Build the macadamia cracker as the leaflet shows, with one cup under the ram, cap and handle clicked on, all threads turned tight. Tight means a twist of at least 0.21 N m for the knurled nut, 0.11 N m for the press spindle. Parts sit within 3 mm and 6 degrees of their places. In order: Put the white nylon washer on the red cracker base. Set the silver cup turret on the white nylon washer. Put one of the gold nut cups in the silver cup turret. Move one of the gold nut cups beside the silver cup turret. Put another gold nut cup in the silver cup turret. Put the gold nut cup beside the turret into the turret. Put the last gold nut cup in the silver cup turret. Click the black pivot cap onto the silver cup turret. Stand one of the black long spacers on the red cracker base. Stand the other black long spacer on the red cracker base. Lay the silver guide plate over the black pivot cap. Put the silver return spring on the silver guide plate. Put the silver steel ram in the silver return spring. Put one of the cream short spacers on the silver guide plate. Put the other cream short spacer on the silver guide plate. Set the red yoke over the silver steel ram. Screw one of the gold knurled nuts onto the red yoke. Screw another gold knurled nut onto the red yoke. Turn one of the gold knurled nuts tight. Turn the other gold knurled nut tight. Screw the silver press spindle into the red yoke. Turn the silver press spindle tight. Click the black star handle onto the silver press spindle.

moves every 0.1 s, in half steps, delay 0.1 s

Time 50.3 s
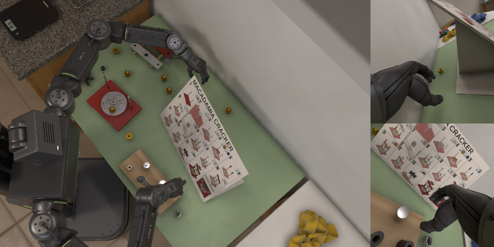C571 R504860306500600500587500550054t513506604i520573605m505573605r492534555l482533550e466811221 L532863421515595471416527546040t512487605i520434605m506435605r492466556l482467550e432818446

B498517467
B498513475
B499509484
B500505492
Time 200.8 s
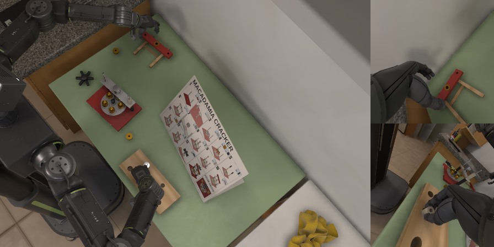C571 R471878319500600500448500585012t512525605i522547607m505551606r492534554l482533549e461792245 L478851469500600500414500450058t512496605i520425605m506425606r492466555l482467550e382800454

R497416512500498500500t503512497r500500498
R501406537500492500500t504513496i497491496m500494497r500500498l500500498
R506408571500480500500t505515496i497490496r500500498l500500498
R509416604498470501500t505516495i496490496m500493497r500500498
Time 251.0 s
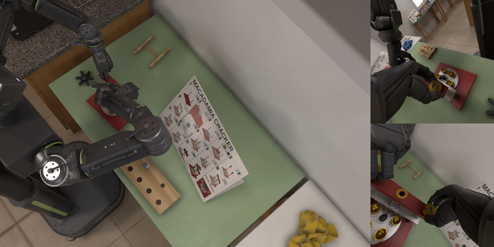C571 R460848396498600500579502561022t511523604i520558605m505556605r492535548l482534544e487766333 L434848421500600501470499595022t514478604i520444605m505443605r492464547l482465543e361782462

hold
Lt499490497i499505499m500507498
R498496501499504498500 L499498498500504500500t498492498i499504499m500506498
Rt506514496i498492498r500501499l500501499
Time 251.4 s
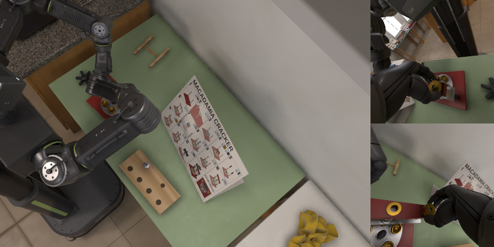C571 R460847396499600500596500528022t511523604i520557605m505556605r492535548l482534544e480760344 L433847421500600500507500600022t513478604i520444605m505443605r492464547l482465543e369784460

Lm500505499
R498498501499498498500t505511498i499493499e495494504 L499498498500498500500t499493498i500503499m500504499
R498498501499486498500t502504499i500497499m500498499e488478501 L499498498500486500500t500497500i500501500m500502500
R498498501500466500500t499500500i501500500m500501500r500499501l500499501e489468488 L499498498500466500500t500501500i500499500m500500499
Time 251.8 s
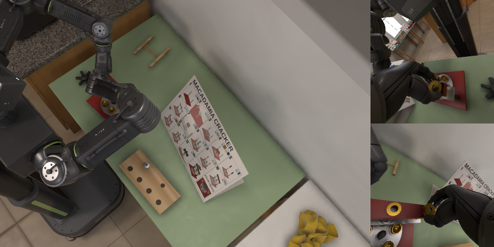C571 R460847396500600500596500527022t511522604i520557605m504556605r492536547l482535543e479760345 L434847421500600500507500600022t513479604i520444605m505443605r492464547l482465543e369784460

R498498501500428500500t500499500i500502500m500502500e515480453 L497498500501428502500t500501500m500499500
R497498500500394500500t500499500i500502500m500502500e549514412 L497500500501394502500t500502500i500498500m500498500
R498498497500370500500t501499500i500503500m500502500e578554371 L500500500502370499500t500502500i500498500m500498500
R499498496502364499500t500498500i500502500m500502500e580580354 L502498499500364497500t500502500i499498500m500499499
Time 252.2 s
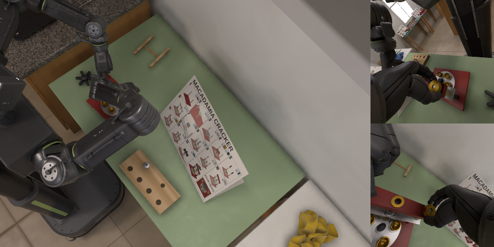C571 R460847397500600500583501556026t511520604i520559605m504559605r492535548l481534544e480756339 L433848421499600501475499597027t513480604i520442605m505440606r492464547l482465543e362782461

R504498495502374499500m500502500e563582364 L502496496499376496500i499499500e471402485
R505498496503392498500e540566394 L498496494498394497500e495400476
R503498498503408500500e523546425 L495496494496410498500e499442486
R502498499503416500500t501499500m501500500r500500503l500500501 L494498495494418499500m500499500r500501502l500501502e485510504
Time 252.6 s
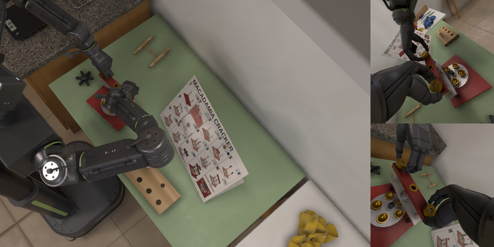C571 R460847396500600499526501597030t511518604i520561605m504561605r492535548l481534544e491768319 L434848421500600502418498557030t513482604i520439605m505439605r492464547l482465543e355769460

R500498500501418502500l501499504e496480485 L498498497497420500500t500501500i500499500r500502505l500501503e477564520
R501498502503420500500l501499504e489464506 L500496500500418497500r500500504l501502503
R502498503503422500500m500501500r500499504e500498503 L500496503502416496500r500500502l501501504
R502498503503416500500r500499504e516560491 L501496502502410496500r500500502
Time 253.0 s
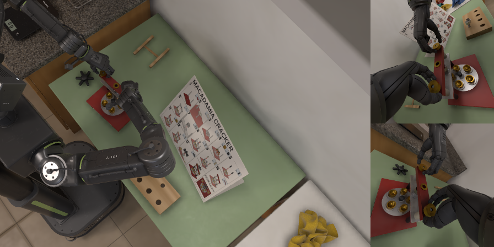C571 R460848396500600498479502598031t512518604i520561605m505561605r492534551l482533547e492767314 L433848420498600500401498516031t513483604i520439605m505439605r492466551l482467546e353773461

R503498500500400500500l500500501 L502498499502396499500
R500498497501380502500i500501500l500500502 L502498496500380500500r500500502l500500502e598496483
R499498496501364504500 L502498496500366500500e637452456
R495496496501354504500r500500501e496562581 L500498497502358499500r500500502e663400421
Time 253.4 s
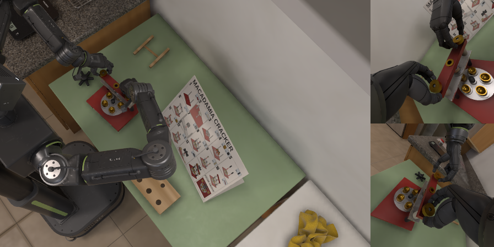C571 R461848396502600498433503574032t512517604i520561605m505562605r492533555l482533549e494778314 L433848421499600499408499461032t513483604i520438605m505438605r492466553l482467549e360778461

R493498498501350504500e484536605 L498498501503352500500e668374387
R494496499502360503500e474502615 L497496502506360501500e645382377
R494496499501400502500 L497494502506400501500e597422403
L496496501506444501500
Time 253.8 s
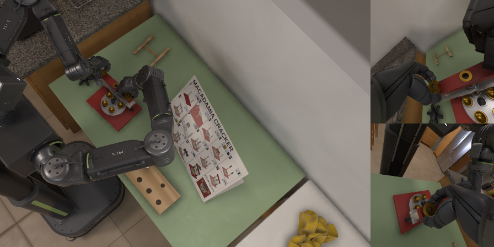C571 R460847396500600500400500503032t512517604i520562605m505562605r492533556l482533550e493785327 L434848420500600498463498407032t513483604i520438605m505438605r492466555l482467550e385762448

hold
R497500500499494498500
L497498500
hold
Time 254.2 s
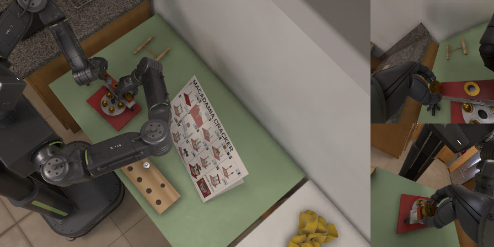C571 R460847396500600500402500479032t512517604i520562605m505562605r492533556l482533550e491784333 L434847421501600500487500401032t513483604i520438605m505438605r492466555l482467550e391757441

hold
R499498498
hold
R499496498
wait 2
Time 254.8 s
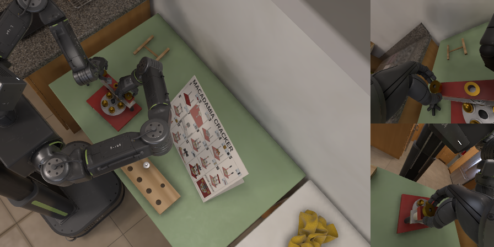C571 R460847396500600500402500479032t512517604i520562605m505562605r492533556l482533550e491784333 L434847421500600500487500401032t513483604i520438605m505438605r492466555l482467550e391757441

hold
R497498500500502500500t501503500i500497500m500497500 L499500498500502500500t500497500i500503500m500503500e502494496
R497498500500508500500t501505500i500495500m500496500 L499500498500508500500t500495500i500505500m500504500e501486492
R497498500500520500500m500496500 L499500498500520500500i500505500m500504500e498476487
R499500498500536500500t500502500i500495500m500496500 L497498500500536500500t500501500i500505500m500504500
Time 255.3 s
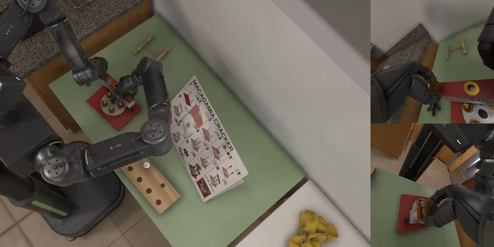C571 R460847396500600500402500481026t513520605i520558605m505559605r492533556l482533550e491784333 L434847421500600500484500401026t513481604i520442605m505442605r492466555l482467550e391756440

R499500498499572498500t500499500i499500500m500496500e513486448 L497498500500570500500i500503500m500504500
R499500498499606498500t501501500i500499500m500501500 L497498500498606501500t500494499i500502499m500501499e426498549
R499498498500634500500t501507498i499497499m500498499r500500499 L498500497498634501500t500488498i500505499m500503499r500500498l500500498e389532585
R499498498503642500500t501513497i499493498m500495498r500500498l500500498 L496498495500642500500t501484496i499507498m500505498e359568605
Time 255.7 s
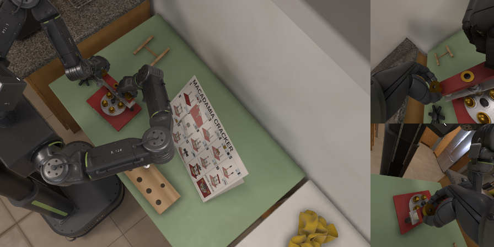C571 R460847396501600499402501522026t512520605i520558606m505558605r492533556l482533550e493782326 L434847421499600500446499416024t513480604i520443605m505444605r492466555l482467550e386753442

R498498501503634500500t501515496i499492498m500492498r500500497l501500498 L496498498500634497500i499508498m500506498r500500498l501500498e354582596
R497498502503620500500i499492498 L497498500500620497500i499510497m500509497r500500498l501500498e369578572
R497496500504606502500r500500498l501501498e442350539 L498498501500606497500r500500498e395562547
R498496497504582502500m500495498r500500498e442374546 L498498501500584497500r500500498l500500498e428542527
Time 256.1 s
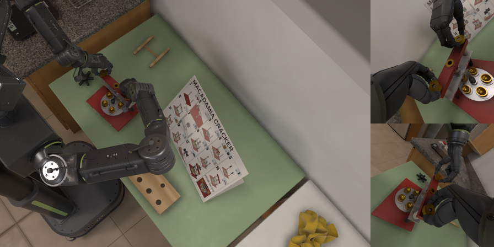C571 R460848396502600499443502582022t513521604i520556605m505556605r492533553l483533548e492769316 L434847420499600500403499474022t512478604i520443605m505443605r492466552l483467547e365763456

R496496495502560503500r500500498l500500498e471438522 L497498500498562497500r500500498l500500498e455524514
R495496496500546503500 L499498498499548498500e475512507
R498496497501542502500t501515496r500500498l500500498 L500498497497540500500r499500498l500500498
R499496498502540499500t502510498i499496500m500496499r500500498e525550473 L498498497498538501500
